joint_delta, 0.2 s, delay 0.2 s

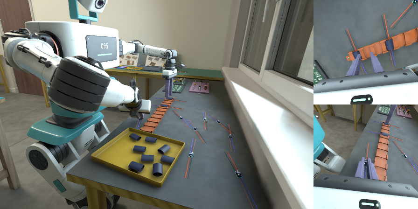R joints 83 27 -114 124 -113 22 3, 255 108 34, -14 75 -65, 98 19 0, 11. L joints 93 97 -99 119 -93 85 10, 316 461 55, 0 0 -100, -19 -98 0, 36. Torso joints 280. Base. Camera 545 -613 378, -26 90 -34, 96 29 3

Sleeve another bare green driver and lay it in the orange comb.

R599543509549625501459497 L488355498616491492424500 B500500500
